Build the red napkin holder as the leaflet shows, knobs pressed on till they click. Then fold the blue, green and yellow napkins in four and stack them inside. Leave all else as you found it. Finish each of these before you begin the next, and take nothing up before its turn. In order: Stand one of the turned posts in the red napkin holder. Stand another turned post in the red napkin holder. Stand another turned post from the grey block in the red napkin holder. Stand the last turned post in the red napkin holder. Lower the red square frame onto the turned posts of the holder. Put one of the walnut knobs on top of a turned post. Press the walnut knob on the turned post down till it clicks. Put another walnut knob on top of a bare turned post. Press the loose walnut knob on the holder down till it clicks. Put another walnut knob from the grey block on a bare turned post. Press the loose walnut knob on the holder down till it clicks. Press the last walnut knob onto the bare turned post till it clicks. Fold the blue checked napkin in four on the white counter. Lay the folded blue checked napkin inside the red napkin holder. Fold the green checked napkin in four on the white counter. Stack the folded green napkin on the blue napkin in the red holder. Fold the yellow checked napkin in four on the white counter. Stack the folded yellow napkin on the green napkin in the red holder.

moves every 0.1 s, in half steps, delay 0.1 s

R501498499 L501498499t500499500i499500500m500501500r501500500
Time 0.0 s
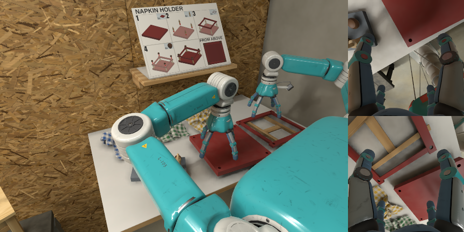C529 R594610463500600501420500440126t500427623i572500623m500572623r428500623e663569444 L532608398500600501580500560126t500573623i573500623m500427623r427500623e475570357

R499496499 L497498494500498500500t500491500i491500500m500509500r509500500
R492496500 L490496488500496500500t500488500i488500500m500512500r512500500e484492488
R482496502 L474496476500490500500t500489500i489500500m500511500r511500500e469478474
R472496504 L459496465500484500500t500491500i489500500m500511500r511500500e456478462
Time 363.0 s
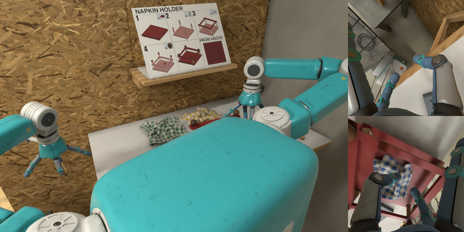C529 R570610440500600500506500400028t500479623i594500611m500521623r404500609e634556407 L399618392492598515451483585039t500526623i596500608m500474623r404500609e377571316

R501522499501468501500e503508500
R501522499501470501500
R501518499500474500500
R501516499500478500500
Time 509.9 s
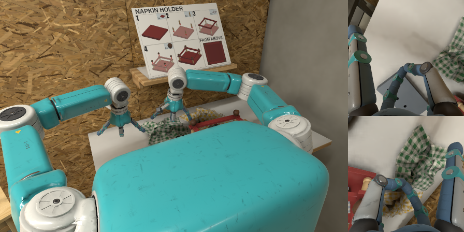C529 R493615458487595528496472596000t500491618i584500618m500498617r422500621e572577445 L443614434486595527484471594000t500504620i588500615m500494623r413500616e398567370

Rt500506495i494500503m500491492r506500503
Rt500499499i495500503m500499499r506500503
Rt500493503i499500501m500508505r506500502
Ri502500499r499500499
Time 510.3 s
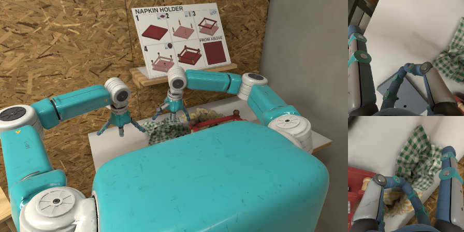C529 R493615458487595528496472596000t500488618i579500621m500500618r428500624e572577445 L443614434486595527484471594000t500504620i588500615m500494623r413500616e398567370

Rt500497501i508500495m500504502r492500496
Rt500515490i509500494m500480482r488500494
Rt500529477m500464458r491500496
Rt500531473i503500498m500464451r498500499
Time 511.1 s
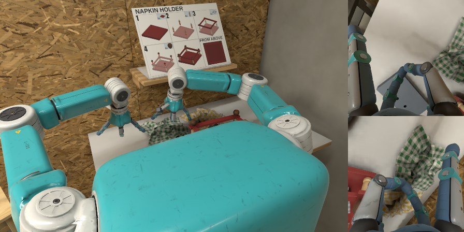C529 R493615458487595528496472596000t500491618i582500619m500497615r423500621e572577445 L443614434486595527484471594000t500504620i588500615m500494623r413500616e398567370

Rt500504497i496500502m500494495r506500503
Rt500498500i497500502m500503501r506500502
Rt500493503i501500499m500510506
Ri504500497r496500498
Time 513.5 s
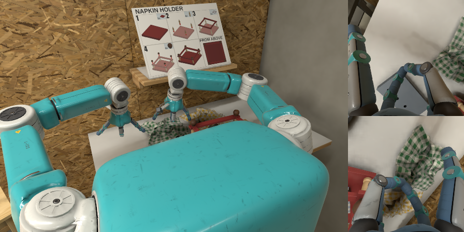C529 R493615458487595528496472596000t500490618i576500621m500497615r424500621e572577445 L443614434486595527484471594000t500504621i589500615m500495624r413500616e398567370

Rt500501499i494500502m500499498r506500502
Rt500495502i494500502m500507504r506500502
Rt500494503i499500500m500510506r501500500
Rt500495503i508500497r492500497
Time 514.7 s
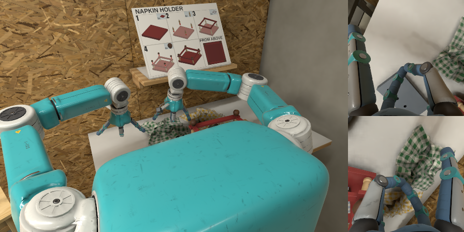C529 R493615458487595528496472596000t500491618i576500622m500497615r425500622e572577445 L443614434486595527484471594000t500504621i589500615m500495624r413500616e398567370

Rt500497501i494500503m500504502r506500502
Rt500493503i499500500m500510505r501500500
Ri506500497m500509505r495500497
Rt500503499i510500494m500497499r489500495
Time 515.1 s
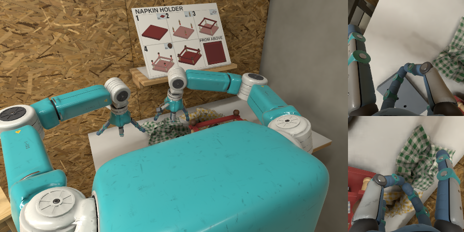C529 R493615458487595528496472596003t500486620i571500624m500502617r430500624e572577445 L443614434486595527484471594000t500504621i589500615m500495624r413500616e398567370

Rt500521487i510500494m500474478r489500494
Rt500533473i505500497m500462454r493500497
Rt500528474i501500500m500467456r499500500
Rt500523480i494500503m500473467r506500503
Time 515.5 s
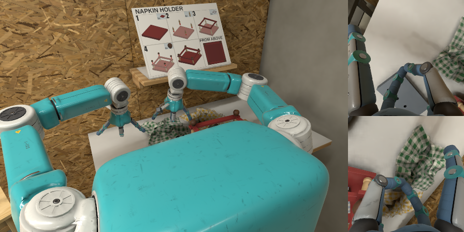C529 R493615458487595528496472596000t500491618i581500619m500497615r419500619e572577445 L443614434486595527484471594000t500504621i589500615m500495624r413500616e398567370

Rt500518485i494500503m500478476r506500503
Rt500512491i494500503m500484485r506500503
Rt500506495i494500503m500492492r506500503
Rt500500499i494500502m500500499r506500503
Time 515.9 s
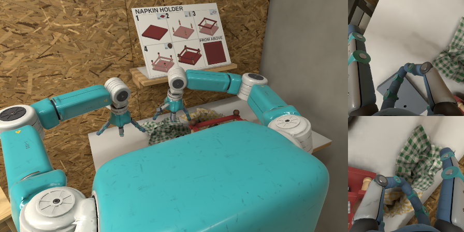C529 R493615458487595528496472596000t500490619i575500622m500497615r425500622e572577445 L443614434486595527484471594000t500504621i589500615m500495624r413500616e398567370

Rt500494503i494500502m500509505r506500502
Rt500494503i501500499m500509505r498500499
Ri508500496m500508505r492500496
Rt500513492i513500494m500485488r487500494
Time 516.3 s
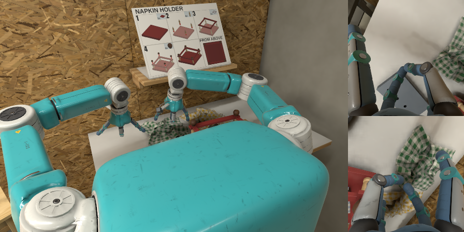C529 R493615458487595528496472596007t500484621i572500623m500505619r427500623e572577445 L443614434486595527484471594000t500504621i589500615m500495624r413500616e398567370

Rt500528479i510500495m500467465r490500495
Rt500533471i504500498m500462451r497500498 Lm500504498
Rt500525478i496500502m500470463r503500501
Rt500520483i494500503m500475472r506500503
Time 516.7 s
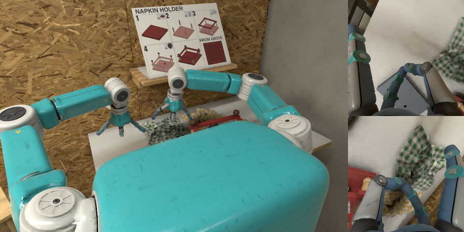C529 R493615458487595528496472596000t500491618i580500619m500497615r420500620e572577445 L443614434486595527484471594000t500504621i589500615m500494624r413500616e398567370

Rt500515488i494500503m500481480r506500503
Rt500509493i494500503m500487488r506500503
Rt500503498i494500502m500495496r506500503
Rt500497501i494500502m500504502r506500502
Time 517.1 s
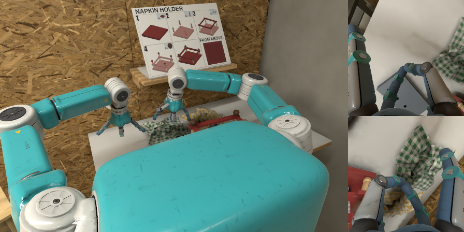C529 R493615458487595528496472596000t500490619i573500623m500497615r426500623e572577445 L443614434486595527484471594000t500504621i589500615m500494624r413500616e398567370

Rt500493503m500510505r503500501
Rt500495502i504500499m500509505r497500498 Li502500498
R503502503t500496502i507500497m500509505r491500496 Lt500504501i503500497m500499499
R507510507497502500500t500495502i516500493m500514505r486500493 Lt500516502i506500495m500486501
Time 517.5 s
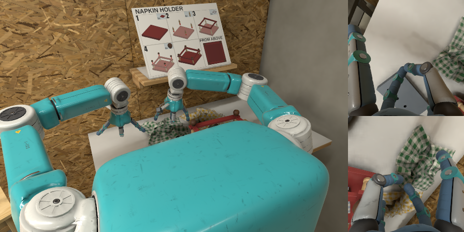C529 R493615458487595528496472596007t500484621i572500623m500505619r428500623e572577445 L443614434486595527484471594000t500505621i589500615m500494624r413500616e398567370

R512524514494506500500t500492502i520500488m500518504r483500491e511508500 Lt500526502i507500494m500475501r491500493
R516534521493508499500t500492501i515500491m500517502r482500489 Lt500523501i506500495m500475501
R521542525491510498500t500495501i513500491m500510501 Lt500514500i506500495m500483500
R522548529491510498500t500499500r493500494 Lt500505500m500492499r497500497
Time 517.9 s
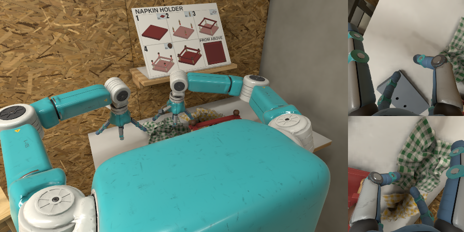C529 R496621462489596524500476597031t500477623i590500613m500521623r409500613e574579445 L443614434486595527484471594041t500529623i592500612m500474624r407500611e398567370

R525546532491510498500m500501500r497500497 Lt500501500i503500497m500498499r497500497
R527544530493510499500r497500497 Lt500499500i502500498
R528540529492508500500t500501500m500499500r498500498 Lm500501500
R527538530491508498500t500501500r498500498
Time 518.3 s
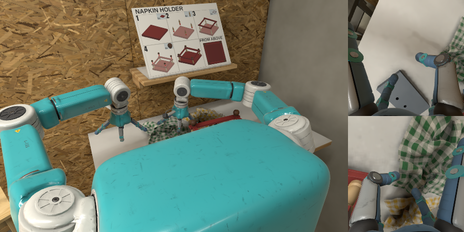C529 R502632469492598518507482598034t500476623i595500610m500523623r407500612e577584445 L443615434486595527484471594047t500531623i596500609m500470623r406500611e398567370

R524532527491506498500i502500498 Lt500499500m500501500
R518526522491504498500t500501500m500499500r496500496
R515516516494504497500t500501500m500499500 Lt500499501
R510510509497502497500
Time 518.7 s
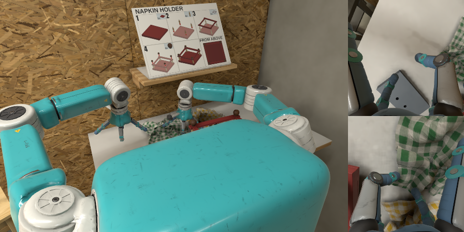C529 R507640475495599511511489599031t500478623i595500610m500522623r408500612e578589444 L443614434486595527484471594045t500529623i596500608m500470624r406500611e398567369

R504504504499500499500
hold
R501496499
hold
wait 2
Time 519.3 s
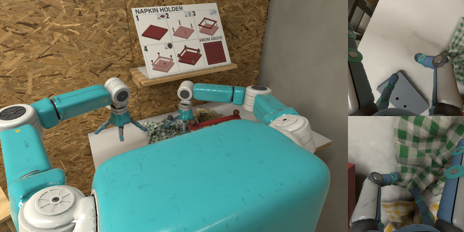C529 R508640476495599511511490599030t500478623i595500610m500522623r408500612e578589444 L443614434486595527484471594045t500529624i596500608m500471624r406500611e398567369

R501498501497500500500
R499500504494500497500
R498504509493500496500
R499506510491500495500
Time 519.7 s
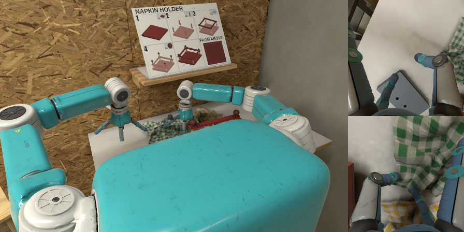C529 R507641477497600507511493599030t500478623i595500610m500522623r408500612e576589444 L443614434486595527484471594045t500529624i596500608m500471624r406500611e398567370

R500508508490500496500
R500510506491500498500
R500508503494500497500
R501504501497500497500
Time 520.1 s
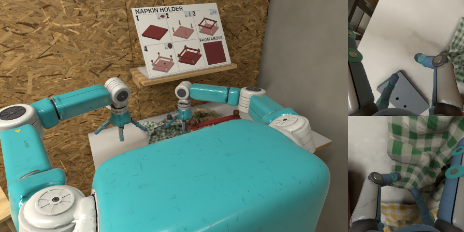C529 R507644478499600501511499599030t500478623i595500610m500522623r408500612e573590444 L443614434486595527484471594045t500529624i596500608m500471624r406500611e398567370

hold
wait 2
R500498497
R500502497
R501506499
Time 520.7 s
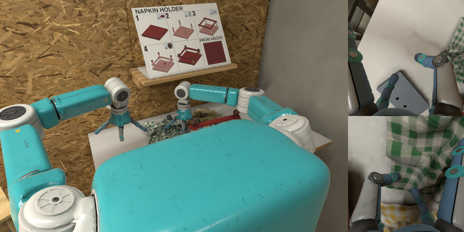C529 R507644478500600500511500599030t500478623i595500610m500522623r408500612e572590444 L443614434486595527484471594045t500529624i596500608m500471624r406500611e398567369

R501506499
R501504499
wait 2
Rt500505500i501500499m500496500
R501504499
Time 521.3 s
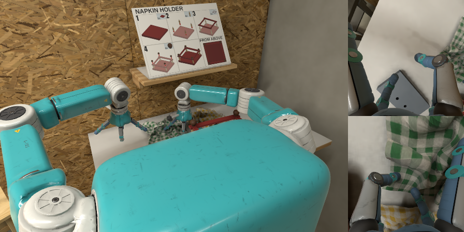C529 R507645478500600500511500599030t500478623i595500610m500521623r408500612e572591444 L443614434486595527484471594045t500529624i596500608m500471624r406500611e398567370

hold
R501506499t500504501m500496501
Rt500504501
Rt500504501m500497501
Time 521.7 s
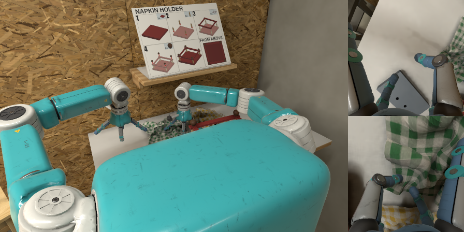C529 R507645478500600500511500599018t500485623i594500610m500516623r408500612e572591444 L443614434486595527484471594045t500529624i596500608m500471624r406500611e398567370

Rt500504500m500496500 L500498500
Rt500505500m500496500
Rt500504500m500496500
Rt500504501m500497501
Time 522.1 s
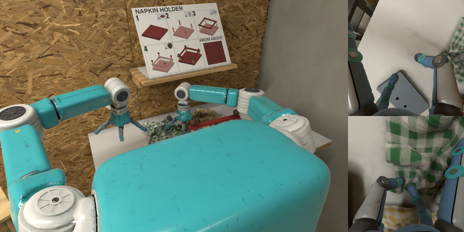C529 R507645478500600500511500599006t500492622i594500610m500511622r408500612e572591444 L443614434486595527484471594045t500529624i596500608m500471624r406500611e398567370

R501506499t500503501m500497501
Rt500504501m500496501
Rt500501500m500495500
Rt500509495m500488493
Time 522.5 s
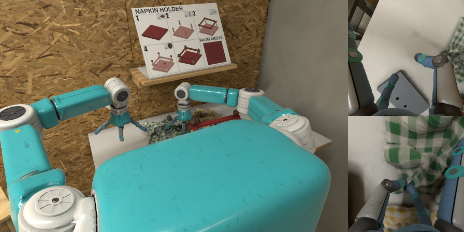C529 R507645478500600500511500599002t500494624i594500610m500510624r408500612e572591444 L443614434486595527484471594045t500529624i596500608m500471624r406500611e398567370

Rt500525481i499500500m500467473r498500499
R503508497t500535466i497500503m500457449r501500501
R503506497t500536462i495500504m500456443r504500503
R501504499i495500504m500457444r506500504
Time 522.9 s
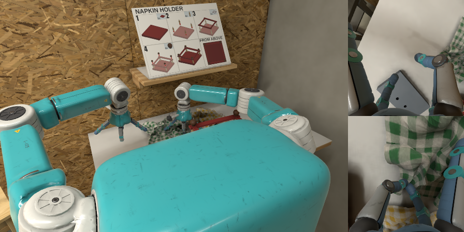C529 R508645478500600500511500599000t500497622i592500613m500507622r408500612e572591444 L443615434486595527484471594045t500529624i596500608m500471624r406500611e398567370

Rt500533465i495500504m500458446r506500504
R500506497i495500503r506500504
Rr506500504
Rr506500503
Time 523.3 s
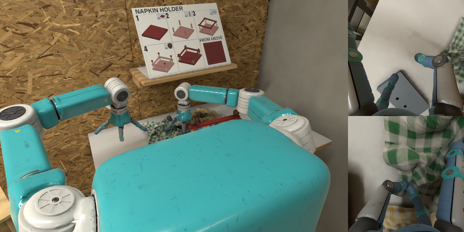C529 R507645478500600500511500599000t500499621i586500617m500507622r415500617e572591444 L443614434486595527484471594045t500529624i596500608m500471624r406500611e398567369

Ri496500502r505500503
Ri494500503r504500502
R501506499r504500502
Ri494500503
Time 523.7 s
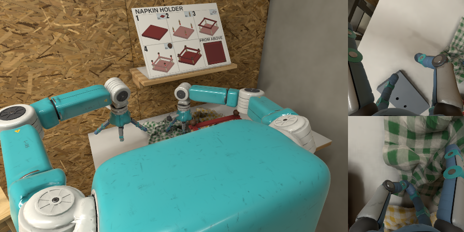C529 R507645478500600500511500599000t500499621i581500619m500507622r420500620e572591444 L443614434486595527484471594045t500529624i596500608m500471624r406500611e398567370

Ri495500502
Ri496500502r502500501
Rr502500501
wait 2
R501504496
R501500496501500501500
R501494493504500501500
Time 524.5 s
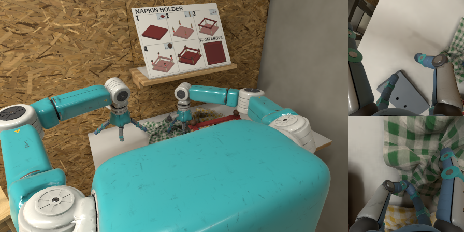C529 R507645478500600500511500599000t500499621i576500622m500507622r424500622e572591444 L443614434486595527484471594045t500529624i596500608m500471624r406500611e398567370

R501488490506500503500
R500480489510500504500
R495476485512500505500
R492474479512498505500
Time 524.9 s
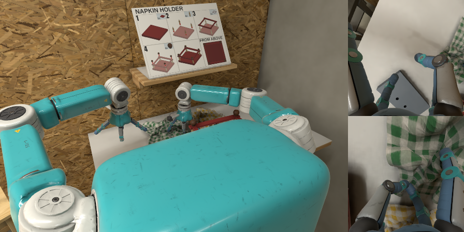C529 R507643477497600506511494599000t500498621i576500622m500507622r424500622e576590444 L443614434486595527484471594045t500529624i596500608m500471624r406500611e398567369

R492474476512498505500
R489472476512498505500
R486468476509496505500
R483464474509494502500
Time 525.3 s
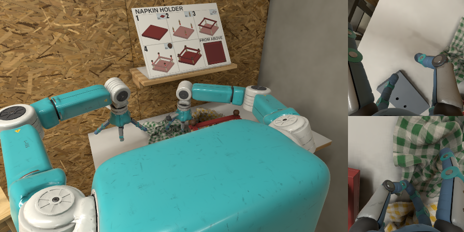C529 R505638473494599514510487599000t500498621i576500622m500507622r424500622e578589444 L443614434486595527484471594045t500529624i596500608m500471624r406500611e398567369

R480464471509494502500
R482470475506494503500
R488478484
hold
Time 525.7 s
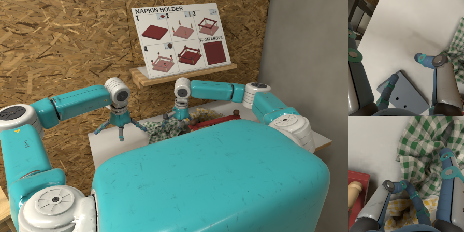C529 R501631468491598519506481598000t500498621i576500622m500507622r424500622e577586445 L443614434486595527484471594045t500529624i596500608m500471624r406500611e398567369

R498494496
hold
R501496499503500500500
R501498499
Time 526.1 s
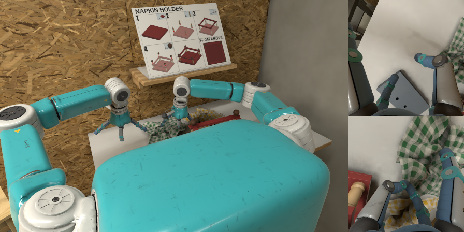C529 R500630467491598519506481598000t500498621i576500622m500507622r424500622e576585445 L443615434486595527484471594045t500529624i596500608m500471624r406500611e398567369

hold
R501496499
R497488494500498500500 L498496493501500499500
R494478489503496500500 L494494489504498496500
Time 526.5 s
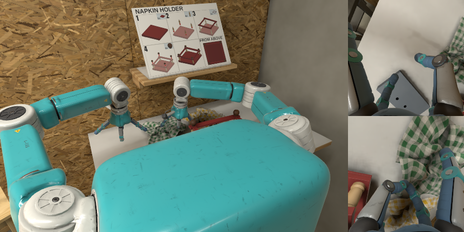C529 R500630467491598520506480598000t500498621i576500622m500507622r424500622e576585445 L443615434486595527484471594045t500529624i596500608m500471624r406500611e397567369

R486462479506494500500 L489492482508496491500
R482448472507492501500 L486492476512496490500
R479438470509490502500 L482490472512494490500
R479436470510488501500 L482490472514494488500
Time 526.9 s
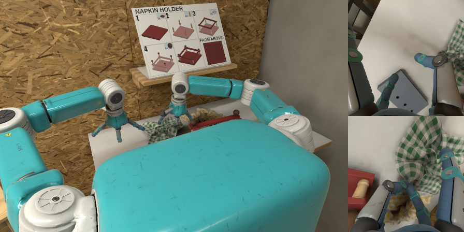C529 R497621462489597523501476597000t500498621i576500622m500507622r424500622e574580445 L440614430492594533479466592045t500529624i596500608m500471624r406500611e390568363

R479436470511488502500e482462499 L483490474511494488500
R479434470511488502500e480460498 L483492477508494488500
R480434471513490501500e480460498 L485492478507496487500
R480434471513490501500 L486494479505496488500
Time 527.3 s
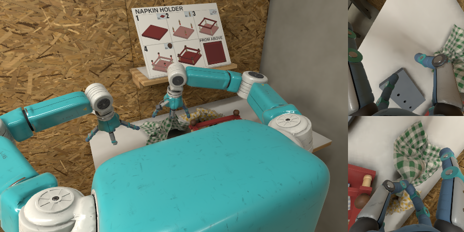C529 R492609457486595529494469595000t500498621i576500622m500507622r424500622e571574445 L437612426497592540473461588045t500529624i596500608m500471624r406500611e385569356

R480432471514490502500 L486494479505496488500
R481432474514488502500 L488494481505496488500
R481434474516488501500 L489494482504496487500
R479432475516490501500 L491496483504496487500
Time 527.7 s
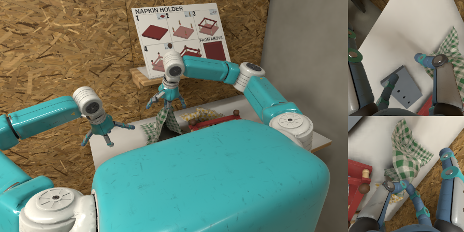C529 R488595452482591538487460591000t500498621i576500622m500506622r424500622e566566444 L434611422505590543467460586045t500529624i596500608m500471624r406500611e379570349

R481430480516490501500e482450487 L492496488504496487500
R482430481517490502500e489438482 L498496490502496486500
R482430484517490502500e491442481 L502496491502496486500
R482432484517492502500e487454482 L502498491502498486500
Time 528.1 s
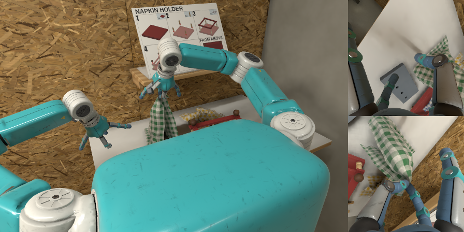C529 R483580447478586547480449584000t500498621i576500622m500506622r424500622e562555441 L433611419512588546460462584045t500529624i596500608m500471624r406500611e376572343

R481434485517492502500 L502498491502498486500
R484438485517492502500 L504498493502498486500
R488452489513494501500 L503498494501498490500
R493468493507496501500 L501498496500498494500
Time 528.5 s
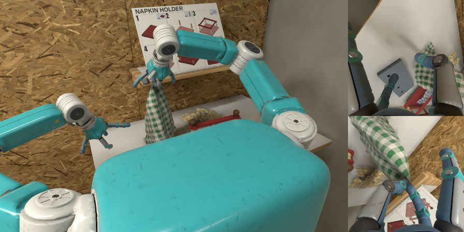C529 R479566444474579555476439575000t500498621i576500622m500506622r424500622e559546437 L433611418521586547455466582045t500529624i596500608m500471624r406500611e374574339

R496484496
R500492497 L501496499501500499500
hold
hold
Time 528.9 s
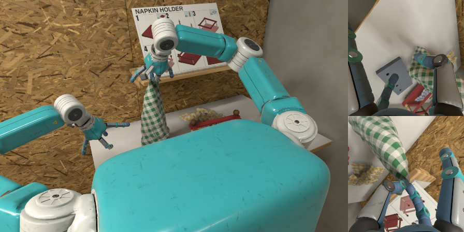C529 R478562444472577557475437573000t500498621i576500622m500506622r424500622e557544436 L434611418523585548453467582045t500529624i596500608m500471624r406500611e374574338

hold
hold
hold
hold
